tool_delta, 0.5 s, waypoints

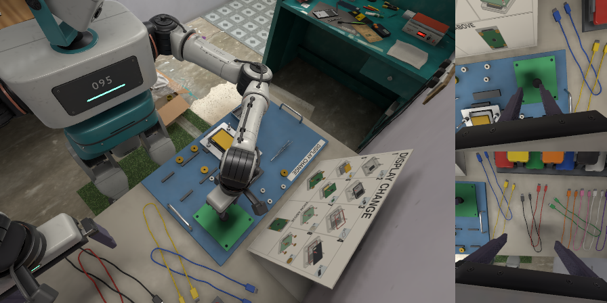R -253 540 49, 0 100 0, -76 0 -65, 128. L 53 670 218, 0 100 0, -68 0 -73, 44. Base. Camera 1598, 7 85 52, 100 -8 0

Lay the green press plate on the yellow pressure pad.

R500500500500500500500 L510519506499501500500 B500500500
